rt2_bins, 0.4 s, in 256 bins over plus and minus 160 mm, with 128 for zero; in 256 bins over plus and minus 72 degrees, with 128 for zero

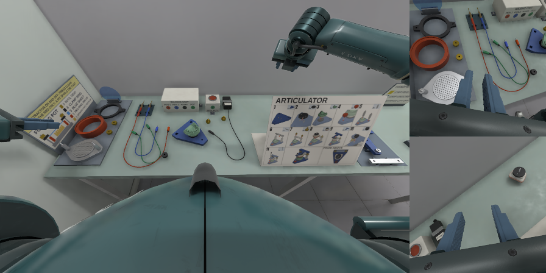R 633 -307 295, 64 -31 -71, -45 -89 0, 44. L 392 474 232, 64 -29 -71, -42 -91 0, 17. Base. Head 0 52. Camera 104 0 540, 62 0 -79, 0 -100 0

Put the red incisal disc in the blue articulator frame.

0 142 53 136 127 126 133 153 128 128 128 128 128 128 215 128 128 128 128 128
